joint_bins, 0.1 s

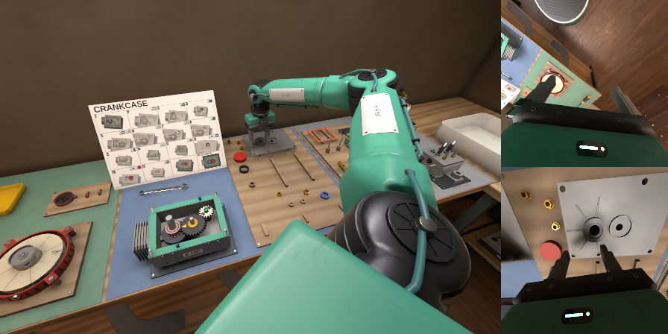R joints 100 71 -117 72 -81 73 24, 576 -649 65, 0 1 -100, -42 -91 -1, 60. L joints 151 55 -124 108 126 -99 46, 465 315 429, 0 0 -100, 0 100 0, 110. Torso joints 631. Base. Head -49 42. Camera 110 -64 598, 49 -55 -68, -75 -66 0

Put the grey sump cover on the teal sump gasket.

125 125 129 119 131 128 127 140 128 128 128 128 128 128 128 255 128 128 128 128 128 128
